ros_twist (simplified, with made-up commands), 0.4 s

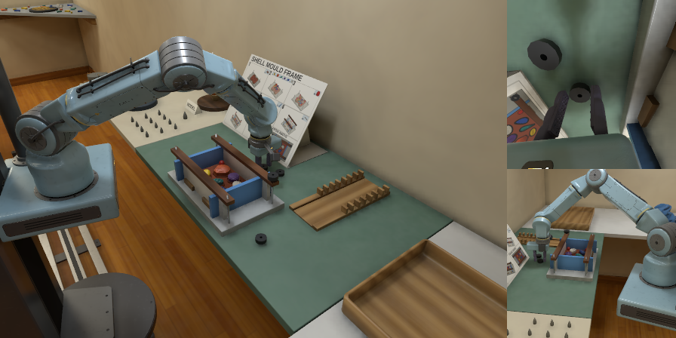R 632 -42 21, 1 0 -100, -94 -35 -1, 35. Base. Camera 265 -961 657, 29 78 -55, 94 -35 0

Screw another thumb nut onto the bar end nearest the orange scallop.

twist: {linear: {x: 0.000, y: 0.000, z: 0.001}, angular: {x: 0.00, y: 0.00, z: 0.00}}
gripper: {position: 0.001}
cmd_vel: {linear: {x: 0.000, y: 0.000}, angular: {z: 0.000}}
